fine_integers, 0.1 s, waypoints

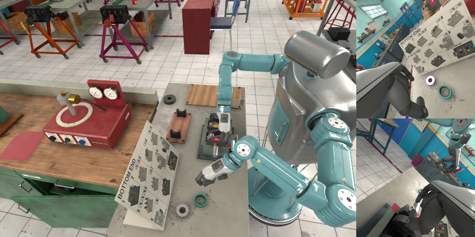R 429 117 150, 0 0 -100, 12 99 0, 12, tips 17 28 107, 17 66 108, 7 43 74. L 508 384 203, 0 0 -100, -95 -31 0, 31, tips 16 -15 108, 16 -79 109, 6 -44 74. Base. Camera 561 781 938, 9 -71 -70, -100 -6 -7
42920,11749,14958,-1924,-31332,62,1188,1703,2800,10665,1729,6642,10772,663,4334,7428,50774,38435,20253,25438,-18384,-23,3133,1603,-1496,10781,1591,-7905,10864,622,-4352,7418,0,0,0

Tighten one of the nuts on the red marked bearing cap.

42994,11738,13503,-1519,-31442,56,1235,1643,2729,10653,1678,6658,10855,663,4339,7444,50783,38397,20212,25320,-18582,43,3102,1598,-1486,10786,1563,-7859,10877,624,-4355,7414,-17,-12,-3
